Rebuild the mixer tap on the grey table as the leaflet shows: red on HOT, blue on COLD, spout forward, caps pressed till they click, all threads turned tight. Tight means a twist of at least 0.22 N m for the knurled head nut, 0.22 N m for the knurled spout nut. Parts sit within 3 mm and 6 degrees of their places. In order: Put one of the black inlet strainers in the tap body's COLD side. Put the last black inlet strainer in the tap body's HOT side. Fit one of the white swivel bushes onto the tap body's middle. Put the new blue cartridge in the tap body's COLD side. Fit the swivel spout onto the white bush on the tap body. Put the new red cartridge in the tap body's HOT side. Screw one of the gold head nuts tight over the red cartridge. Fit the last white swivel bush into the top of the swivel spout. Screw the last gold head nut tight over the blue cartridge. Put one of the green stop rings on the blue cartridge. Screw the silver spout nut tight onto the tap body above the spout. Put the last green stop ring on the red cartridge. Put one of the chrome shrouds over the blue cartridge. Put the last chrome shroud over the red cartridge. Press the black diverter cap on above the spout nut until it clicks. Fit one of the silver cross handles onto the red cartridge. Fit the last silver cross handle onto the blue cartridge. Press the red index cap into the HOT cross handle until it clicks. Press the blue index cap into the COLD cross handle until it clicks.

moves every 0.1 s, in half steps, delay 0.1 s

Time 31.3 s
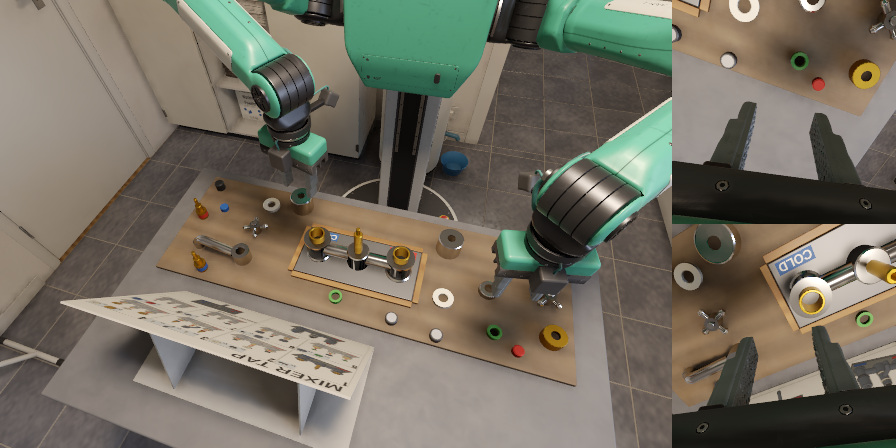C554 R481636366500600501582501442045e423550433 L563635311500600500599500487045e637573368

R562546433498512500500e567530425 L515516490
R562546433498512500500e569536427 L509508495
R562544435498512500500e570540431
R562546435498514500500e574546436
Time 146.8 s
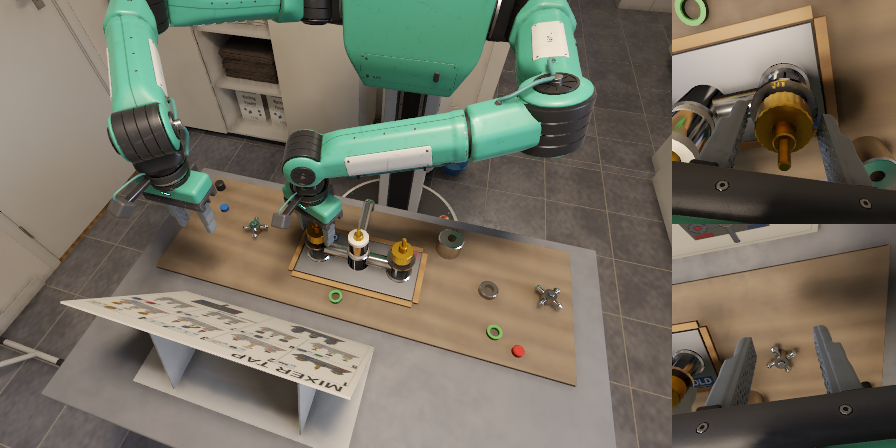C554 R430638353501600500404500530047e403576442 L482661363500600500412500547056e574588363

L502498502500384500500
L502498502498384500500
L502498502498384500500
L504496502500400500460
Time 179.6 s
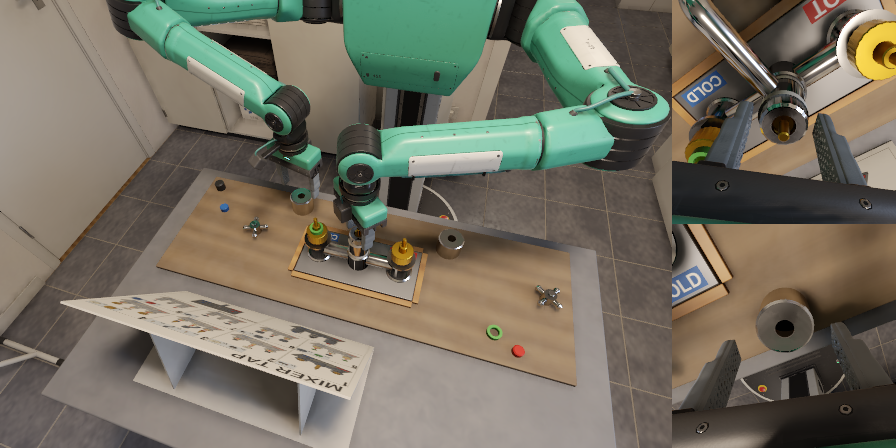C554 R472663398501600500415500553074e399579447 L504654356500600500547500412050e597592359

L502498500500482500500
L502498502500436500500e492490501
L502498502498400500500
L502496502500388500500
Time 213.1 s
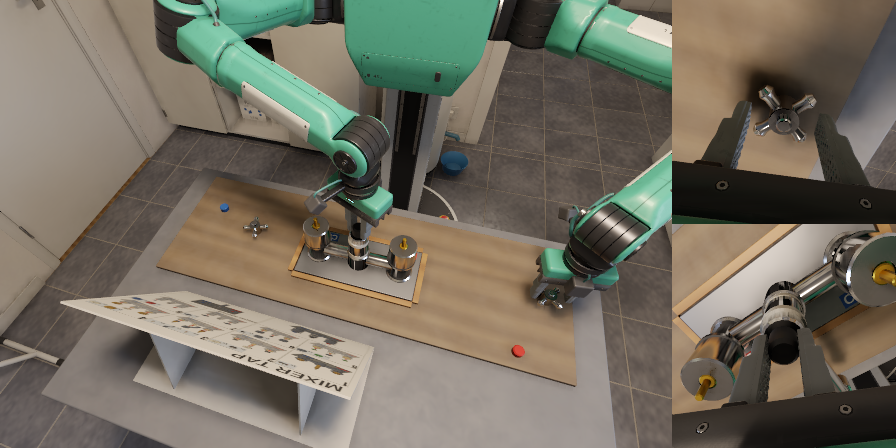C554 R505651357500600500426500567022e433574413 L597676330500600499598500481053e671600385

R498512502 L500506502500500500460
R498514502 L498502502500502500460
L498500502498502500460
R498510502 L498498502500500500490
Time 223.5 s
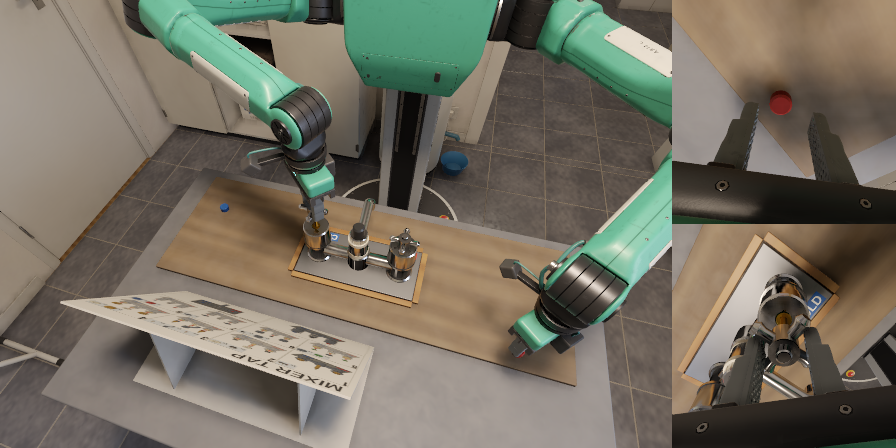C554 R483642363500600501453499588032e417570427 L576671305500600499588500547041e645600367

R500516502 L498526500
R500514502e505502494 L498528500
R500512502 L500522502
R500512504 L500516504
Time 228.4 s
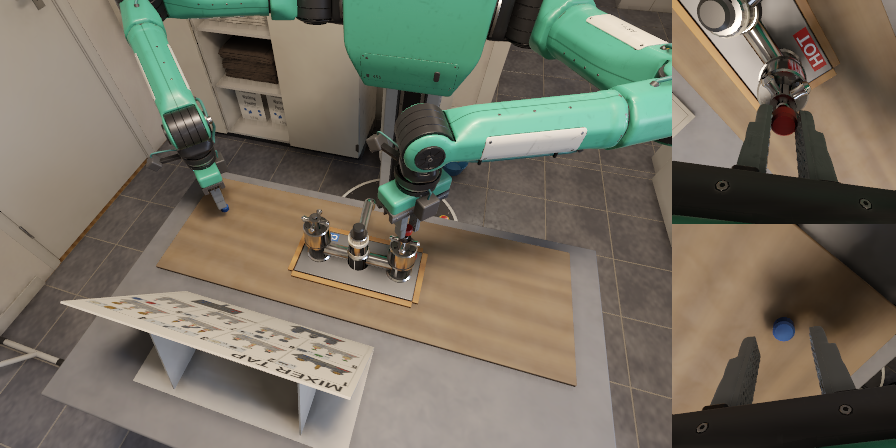C554 R422671397501600500453500588041e386588479 L525641349500600499588500547020e618584360

R504500502 L502518502
R506508503 L502518500
R508518503 L502512500
R506526503 L502510502
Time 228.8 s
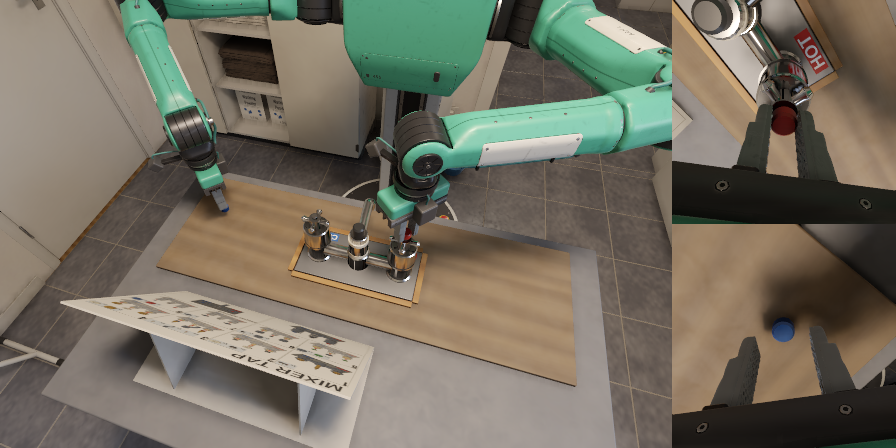C554 R423673398501600501453500588041e386589478 L525644349500600500588500547020e618585360

R506528501e504500480 L502510502
R504522502e504500482 L502510500
R504516500 L504510500
R502512500 L504512502
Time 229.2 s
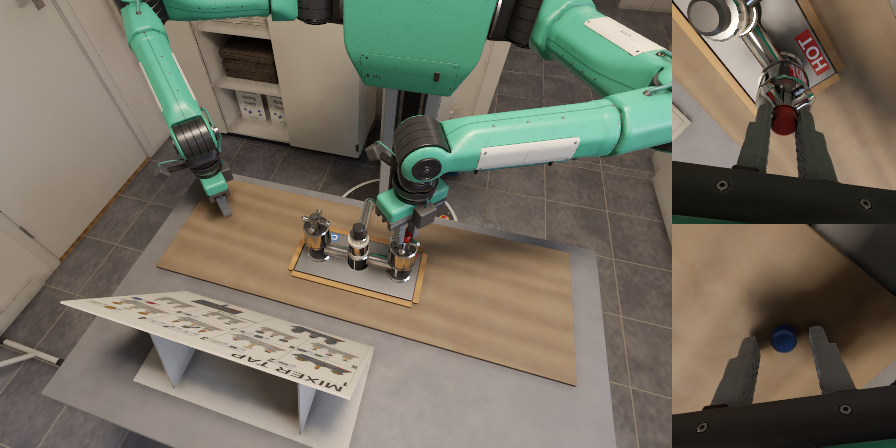C554 R424679398501600501453500588041e386589476 L525646349500600499588501547020e618586360

R502506500500500502460 L502516502
L504518502500500500500
hold
L502514502
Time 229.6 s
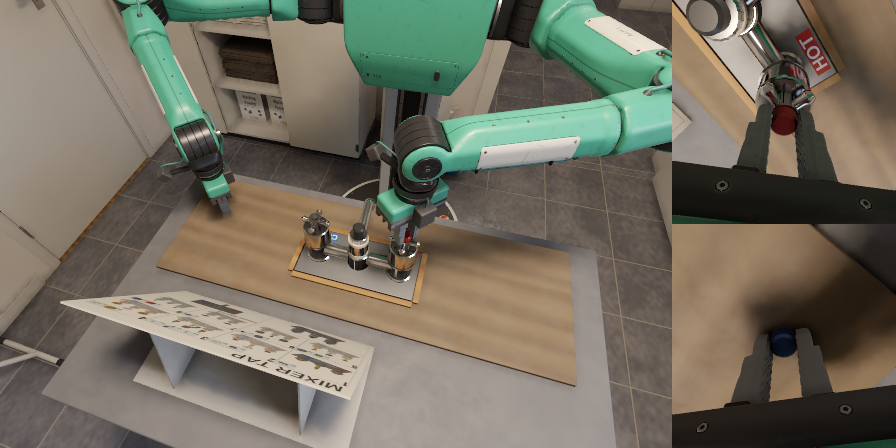C554 R424680398500600500453499588020e386590475 L525646349499600498588501547020e618586360

L502510502
L502504502
L502500502
hold
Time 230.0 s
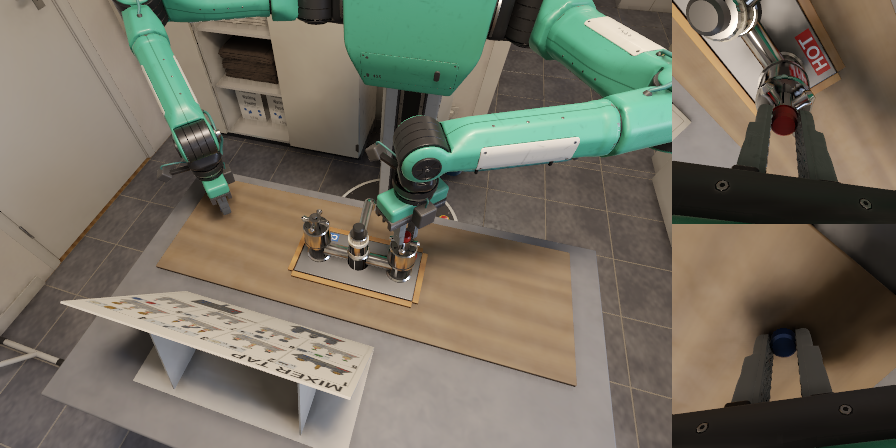C554 R424680398500600501453499588020e386590476 L525646349500600499588501547020e618586360

hold
L502498502500500500513
hold
hold
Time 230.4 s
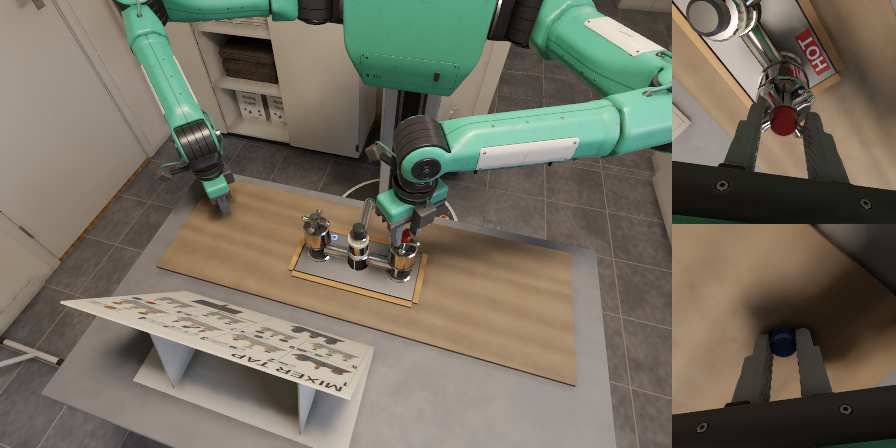C554 R424680398500600500453499588020e386590476 L525646349500600499588500547033e618586360

hold
R504492500 L504494500
R508484497 L506482501
R519472490 L519472496
R536458482 L538466488
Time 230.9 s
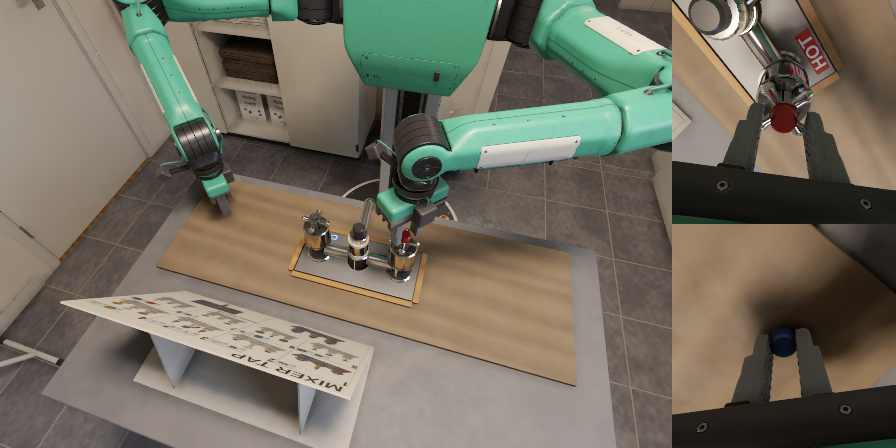C554 R425678397500600500453500588020e387589475 L525644349500600499588500547033e619585360

R553446474 L563464479500500500537
R567438463 L582468471e566486518
R575438460 L588476470e566492520
R577440458500500498500 L580480471e560500519
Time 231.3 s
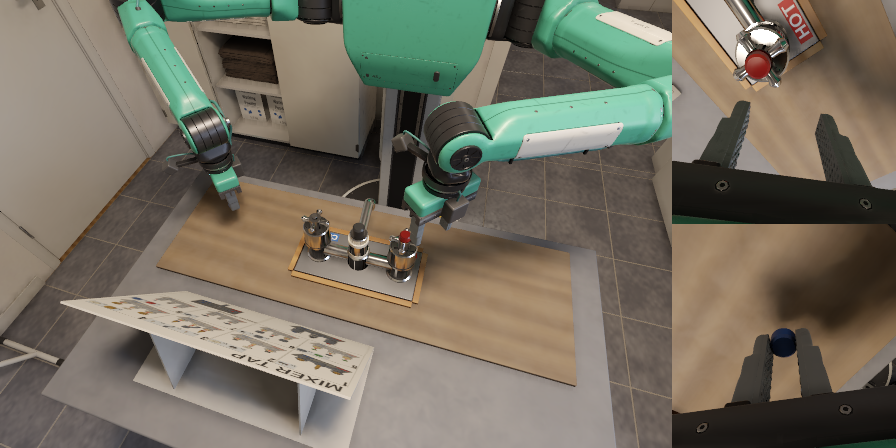C554 R436666390499600500453499588020e390583464 L540637343500600499588501547070e633582364

R577440456 L567486475e550502518
R575444458e538466432 L552492482e539502514
R577446458 L538498488e523504509
R579446457 L525500493e513500506
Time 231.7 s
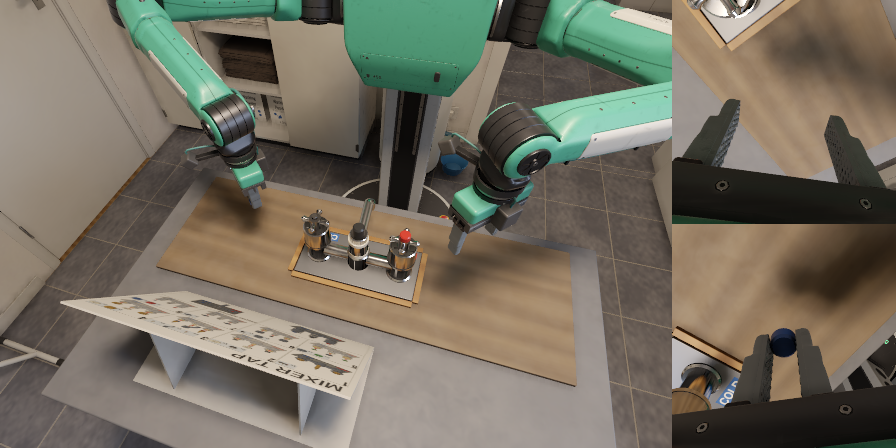C554 R453653381500600501453499588020e398575450 L553634338500600499588501547070e643582368

R579450457 L512502497e508502503
R579452457
R573460460
R567470463
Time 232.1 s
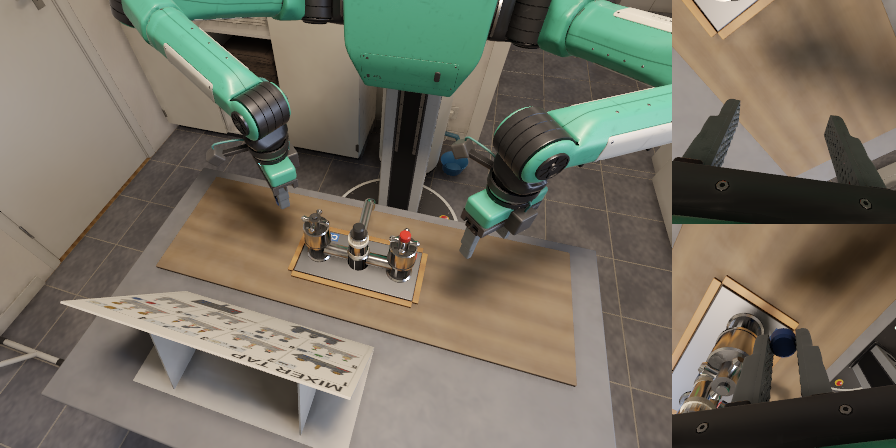C554 R471643371500600501453499588020e410570436 L555635337500600499588500547070e644582368

R558482470
R545494477
R530504485
R515508494
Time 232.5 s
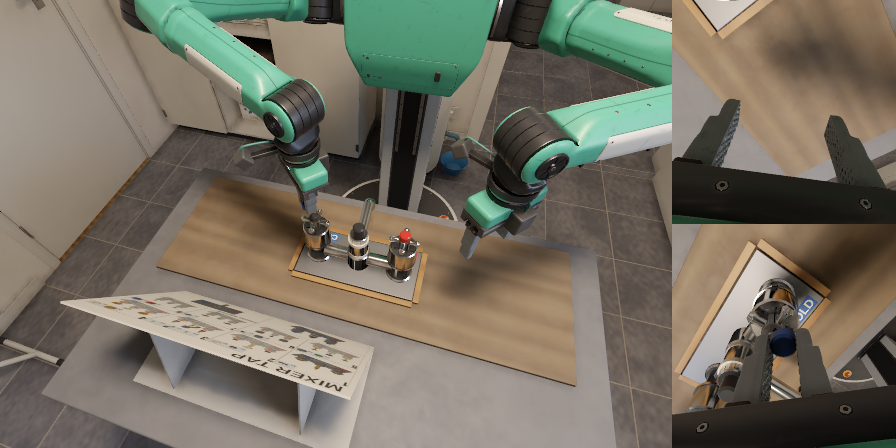C554 R482640364500600501453499588020e417569427 L556635337500600499588500547070e644582368

R504508498
hold
R498500504498500500500
hold
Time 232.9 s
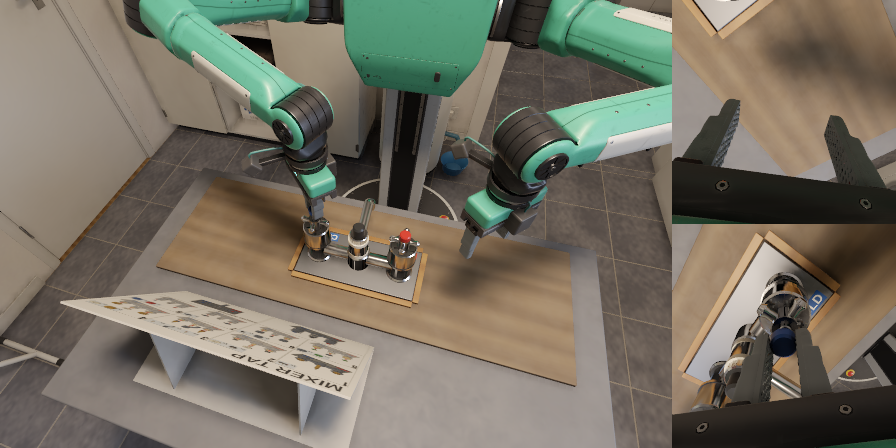C554 R484641363500600501453499588020e418570427 L555635337500600499588500547070e644582368

hold
R500498502
hold
R498498504 L498498504
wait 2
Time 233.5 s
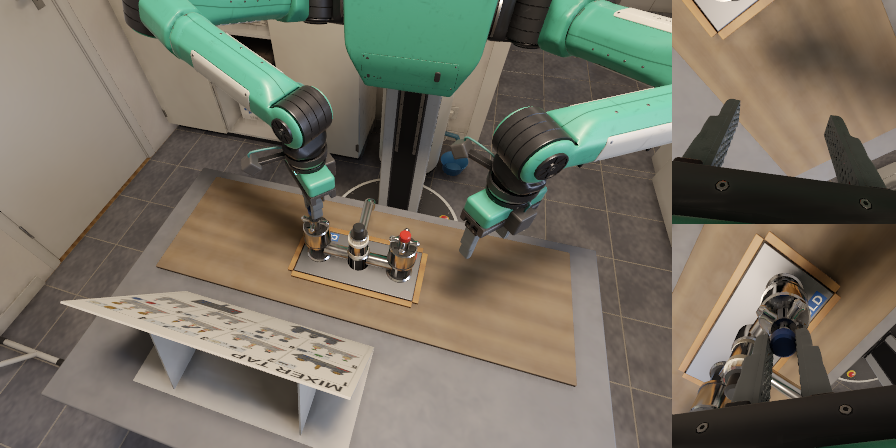C554 R483641363500600500453500588020e417570427 L555635337500600499588500547070e644582368

hold
R500508502 L500498502
R502516502
R502516504
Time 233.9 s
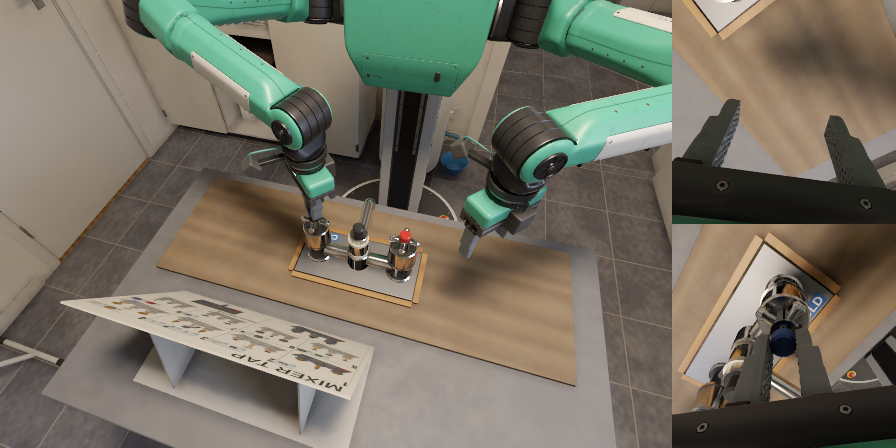C554 R483643363500600500453500588020e417570427 L555635337500600499588500547070e644582368

R502512504
R500510502
R500510502
R500510502
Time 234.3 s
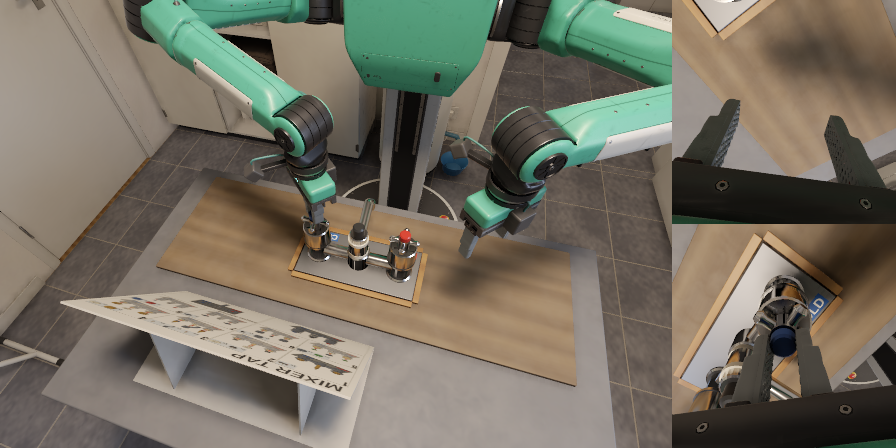C554 R484646364500600500453500588020e417572426 L555635337500600499588500547070e644582368

R500514502
R498514502
R498516502
R498518502
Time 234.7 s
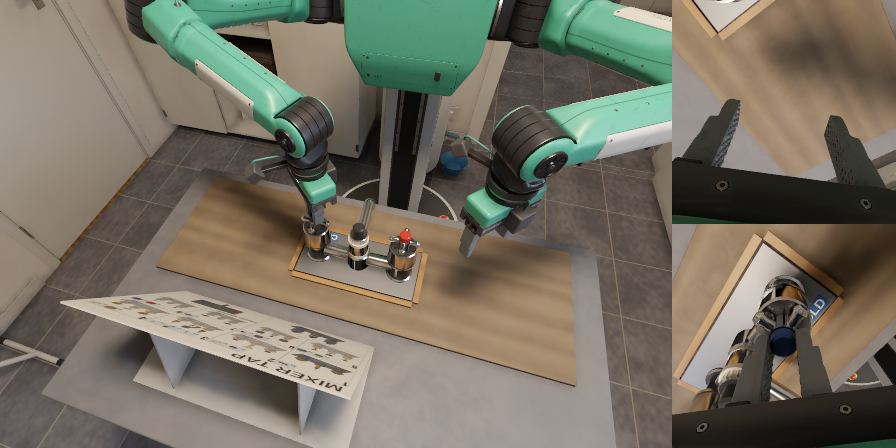C554 R484647364500600500453500588020e417572426 L555635337500600499588500547070e644582368

hold
R498514502
R498510502
R498504502
R498500502
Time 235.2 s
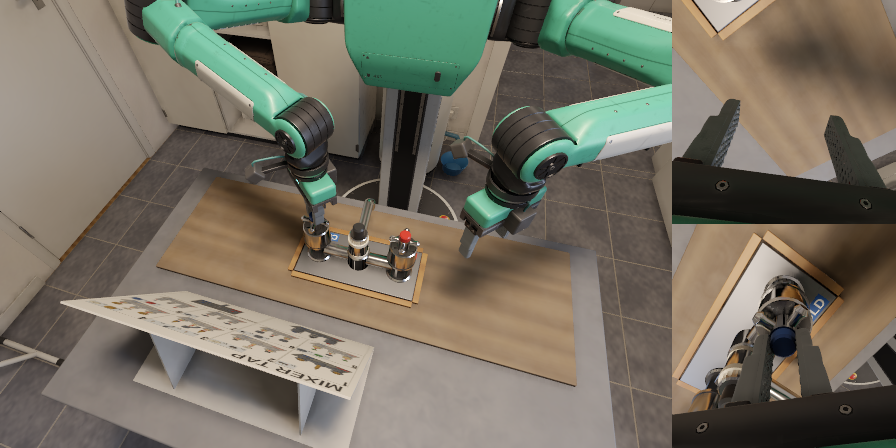C554 R484646364500600500453500588020e417572426 L555635337500600499588500547070e644583368

hold
hold
R500498502
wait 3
R500498502500500500513
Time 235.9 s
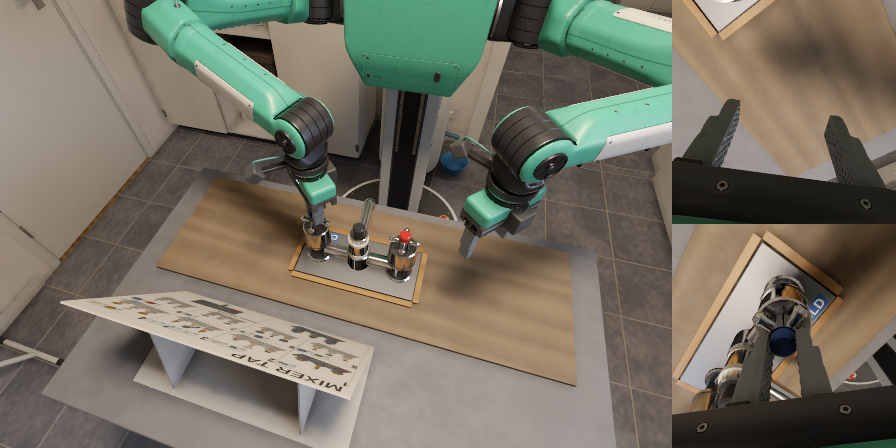C554 R484646364500600501453500588020e417572426 L555635337500600499588500547070e644582368

hold
hold
hold
R500494504
R498486504
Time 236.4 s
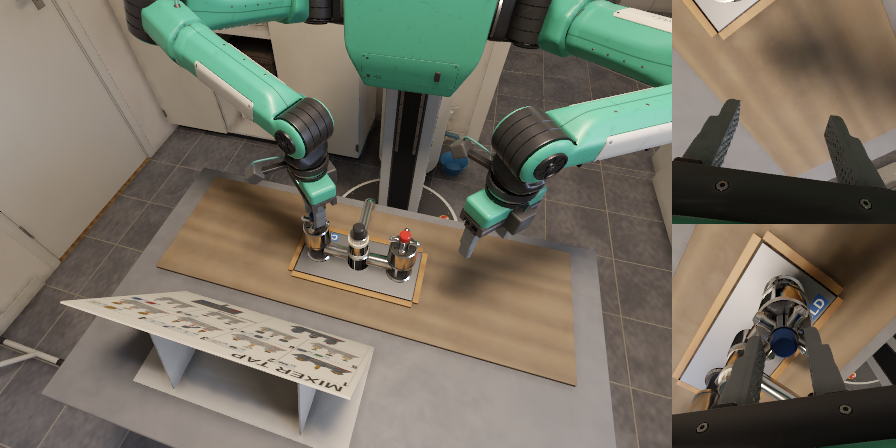C554 R484646364500600501453499588033e417572426 L555635337500600499588500547070e644582368

R487476505
R465466510
R442464516500500500537
R421468521
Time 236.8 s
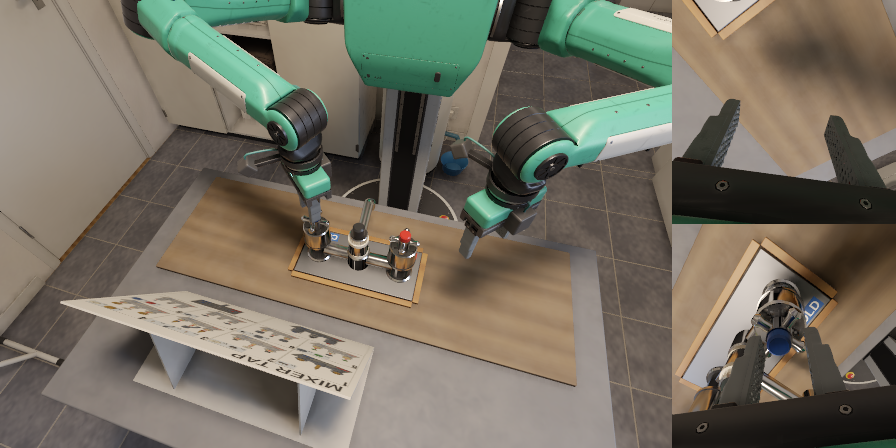C554 R478641365500600500453500588033e413570432 L555635337500600499588500547070e644582368

R411474524
R415480523
R428486518
R444490514
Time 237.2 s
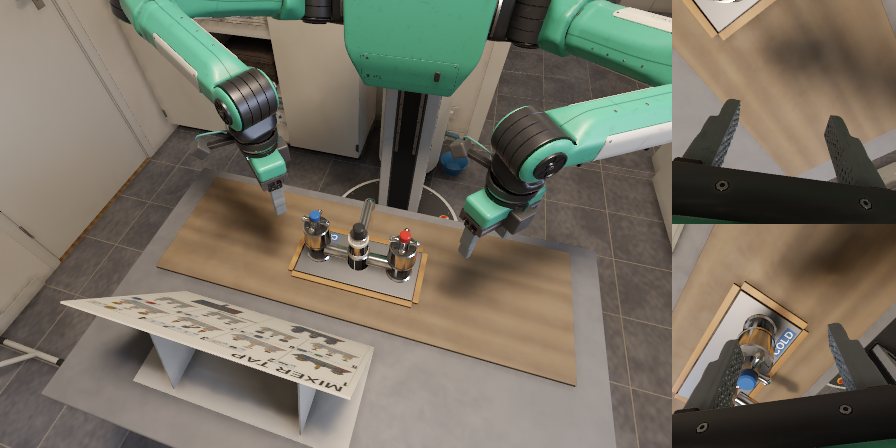C554 R460636369500600500453500588070e403571444 L555635337500600499588500547070e644582368

R458496511
R475500509e493502511
R485502506e497498506
hold
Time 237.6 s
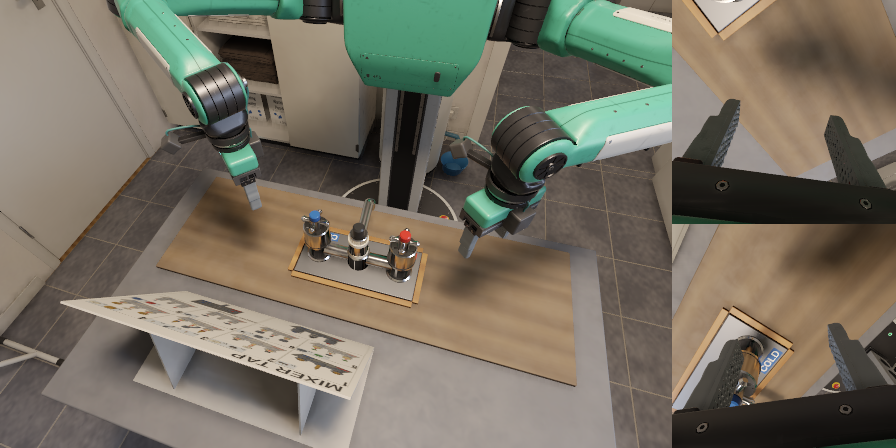C554 R452635371500600500453500588070e400571448 L555635337500600499588500547070e644582368

hold
hold
hold
hold
